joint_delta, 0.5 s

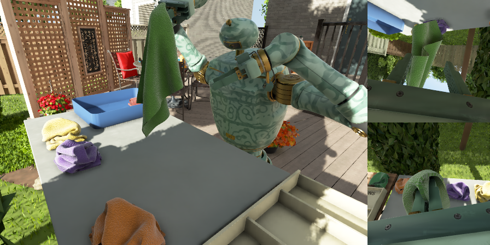R joints 158 13 -90 84 -126 92 31, 594 14 1261, 88 16 -45, 25 -96 13, 3. L joints 96 69 -37 133 117 -77 43, 490 180 1090, 60 -64 -48, 74 68 1, 60. Torso joints 152. Base. Camera 975 620 1232, -58 -72 -39, -78 62 1

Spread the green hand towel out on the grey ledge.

R482511524495510499545497 L500500500499501500499500 B500500500
